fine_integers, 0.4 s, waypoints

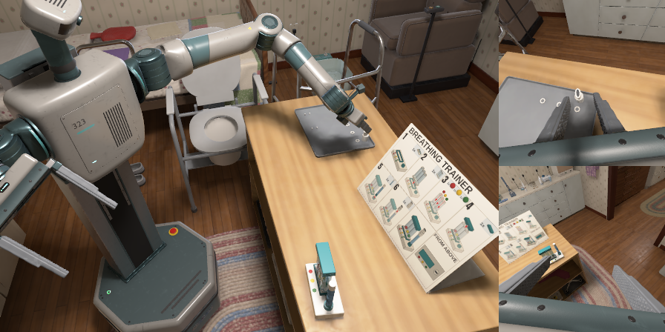R 483 -263 1251, 74 27 -62, 12 -95 -28, 128. L 582 763 862, 22 60 -77, 94 -35 0, 48. Base. Camera 975 -360 1780, -48 53 -70, 79 61 -7
48308,-26322,125138,-25795,134,-11744,12800,58245,76332,86163,-21584,-15050,-7853,4752,0,0,0

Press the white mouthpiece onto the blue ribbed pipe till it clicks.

48353,-26344,125102,-25807,138,-11727,12800,58069,78796,83815,-21468,-15168,-7789,4752,-6,-2,0
